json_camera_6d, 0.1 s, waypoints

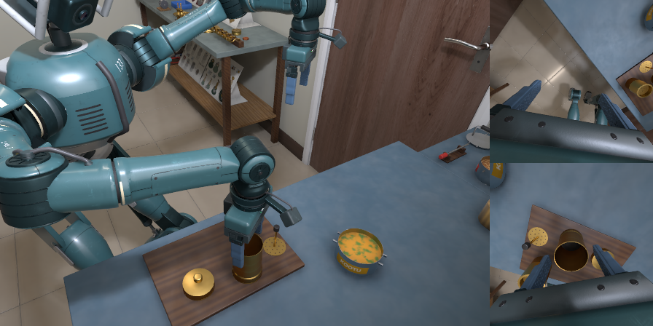R 6 159 665, -2 79 62, -42 55 -72, 80. L 136 -191 878, -2 78 62, -41 56 -72, 110. Base. Camera 1397, 2 -78 -62
{"right": {"position": [0.006, 0.159, 0.665], "rotation": [0.909, 0.270, -0.317, -0.416, 0.555, -0.721], "gripper": 0.080}, "left": {"position": [0.136, -0.191, 0.878], "rotation": [0.911, 0.269, -0.312, -0.412, 0.558, -0.720], "gripper": 0.110}, "base": [0.000, 0.000, 0.000]}

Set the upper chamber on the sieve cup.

{"right": {"position": [0.006, 0.171, 0.675], "rotation": [0.909, 0.268, -0.318, -0.416, 0.553, -0.722], "gripper": 0.080}, "left": {"position": [0.136, -0.191, 0.878], "rotation": [0.911, 0.269, -0.312, -0.412, 0.558, -0.720], "gripper": 0.110}, "base": [0.000, 0.000, 0.000]}
